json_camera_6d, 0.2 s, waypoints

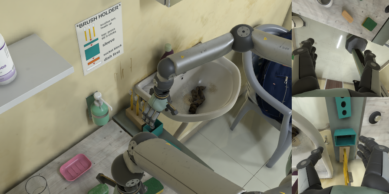R 52 80 1429, -6 62 78, -71 52 -47, 91, tips 0 -56 145, 23 54 147, 0 54 147, -23 54 147. L -45 322 943, -1 66 75, 53 -63 57, 126, tips 0 76 145, 23 -74 147, 0 -74 147, -23 -74 147. Base. Camera 1259, 1 -66 -75
{"right": {"position": [0.052, 0.080, 1.429], "rotation": [0.696, 0.590, -0.409, -0.715, 0.521, -0.467], "gripper": 0.091, "thumb": [0.000, -0.056, 0.145], "index": [0.023, 0.054, 0.147], "middle": [0.000, 0.054, 0.147], "ring": [-0.023, 0.054, 0.147]}, "left": {"position": [-0.045, 0.322, 0.943], "rotation": [-0.850, -0.402, 0.340, 0.526, -0.635, 0.566], "gripper": 0.126, "thumb": [0.000, 0.076, 0.145], "index": [0.023, -0.074, 0.147], "middle": [0.000, -0.074, 0.147], "ring": [-0.023, -0.074, 0.147]}, "base": [0.000, 0.000, 0.000]}

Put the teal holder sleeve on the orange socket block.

{"right": {"position": [0.039, 0.100, 1.436], "rotation": [0.696, 0.592, -0.406, -0.715, 0.518, -0.470], "gripper": 0.092, "thumb": [0.000, -0.056, 0.145], "index": [0.023, 0.055, 0.147], "middle": [0.000, 0.054, 0.146], "ring": [-0.023, 0.054, 0.147]}, "left": {"position": [-0.045, 0.322, 0.943], "rotation": [-0.850, -0.402, 0.339, 0.526, -0.634, 0.567], "gripper": 0.126, "thumb": [0.000, 0.076, 0.145], "index": [0.023, -0.074, 0.147], "middle": [0.000, -0.074, 0.147], "ring": [-0.023, -0.074, 0.147]}, "base": [0.000, 0.000, 0.000]}
